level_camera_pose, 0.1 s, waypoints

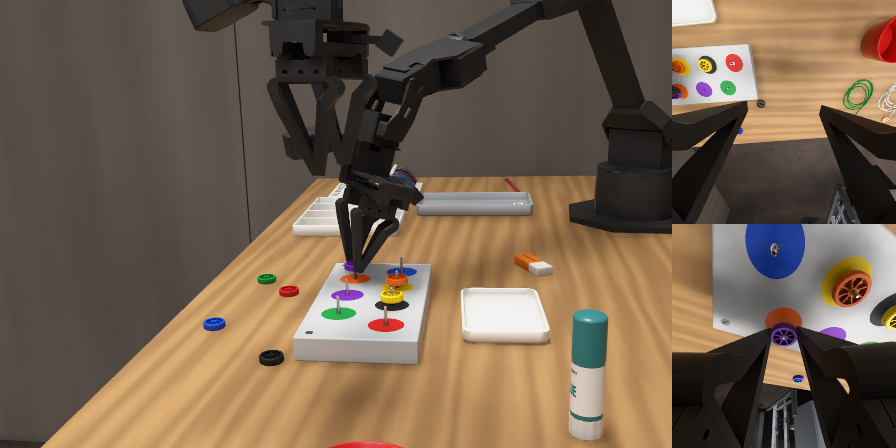R 10 256 843, -28 96 -8, 29 0 -96, 23. L -11 95 607, -3 100 -4, -29 -5 -96, 66. Camera 1105, -1 24 97, 100 4 0
R502564461472596492529500404023 L497524402497600496471495404066

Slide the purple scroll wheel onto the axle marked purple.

R502560460472596492529500404013
